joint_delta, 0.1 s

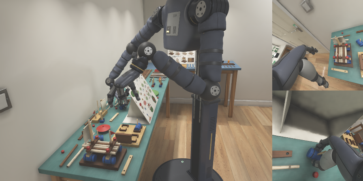R joints 33 47 -81 44 120 -67 -145, 334 -407 27, 0 0 -100, -49 87 0, 28, tips 15 24 124, 23 66 126, 6 67 125, -10 42 57, -22 41 52. L joints 6 14 -9 127 7 -94 16, 466 204 328, 0 0 -100, -100 0 0, 96, tips 15 12 123, 24 -105 124, 6 -106 125, -10 -40 66, -22 -39 60. Torso joints 920. Base. Camera 637 893 620, -29 -90 -33, -94 33 -7

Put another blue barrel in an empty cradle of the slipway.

R529557465601516525555485t502519495i499489497m499492497r500501499l500500499 L499500500501500501500500t500500500i500500500m500500500r500500501l500500500 B500500500
